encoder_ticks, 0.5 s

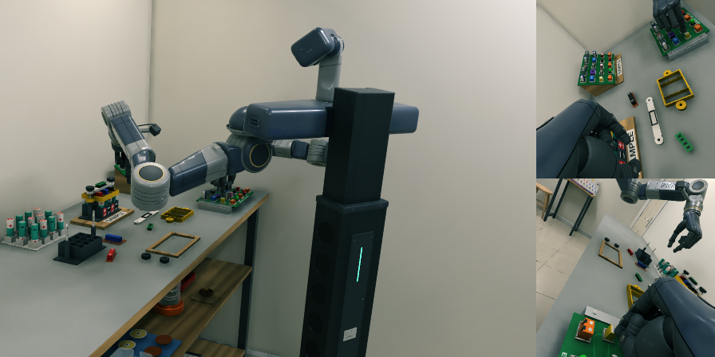R joints 10 72 -76 44 126 -88 -88, 491 41 57, -24 28 -93, -44 82 36, 0, tips 21 45 80, 18 43 122, 6 44 75, -10 40 66, -22 38 60. L joints 92 79 -66 96 102 -84 -33, 408 411 167, -1 0 -100, -82 58 0, 11, tips 15 -28 124, 15 -65 125, 6 -43 74, -10 -40 66, -21 -39 59. Torso joints 515. Base. Camera -1181 1041 650, 79 -56 -26, -56 -82 9
2165,2868,1187,2549,3478,1042,1048,0,21,45,80,18,43,122,6,44,75,-10,40,66,-22,38,60,3099,2946,1292,3136,3204,1096,1672,11,15,-28,124,15,-65,125,6,-43,74,-10,-40,66,-21,-39,59,515,0,0,2048

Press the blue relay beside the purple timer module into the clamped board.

2201,2854,1200,2601,3450,1167,1149,0,21,45,80,17,47,124,6,43,74,-10,40,66,-22,38,60,3101,2945,1292,3137,3203,1096,1671,10,16,-29,124,16,-65,125,6,-43,74,-10,-40,66,-21,-39,59,516,0,0,2048
